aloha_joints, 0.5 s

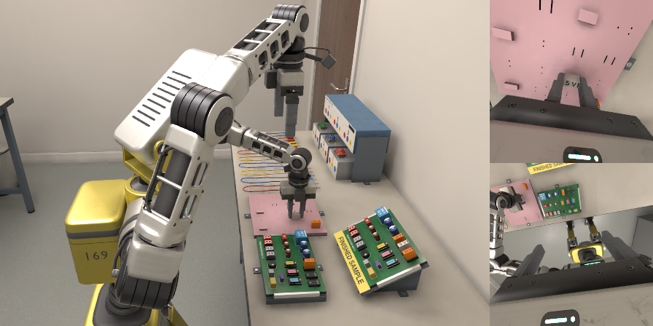R joints 161 -12 -130 49 -8 109 -132, 338 52 476, 0 0 -100, 0 -100 0, 110. L joints 86 60 -98 92 88 -79 -60, 463 337 23, 0 0 -100, 100 -4 0, 28. Torso joints 414. Base. Camera 149 -753 793, 11 88 -46, 99 -12 1
[1.506, 1.050, -1.717, 1.609, 1.528, -1.372, -1.046, 0.25, 2.801, -0.217, -2.273, 0.847, -0.131, 1.908, -2.304, 1.00, 0.414, 0.000, 0.000, 0.000]

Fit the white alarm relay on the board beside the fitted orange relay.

[1.633, 1.056, -1.695, 1.656, 1.594, -1.500, -1.014, 0.00, 2.800, -0.217, -2.273, 0.844, -0.132, 1.910, -2.304, 1.00, 0.414, 0.000, 0.000, 0.000]
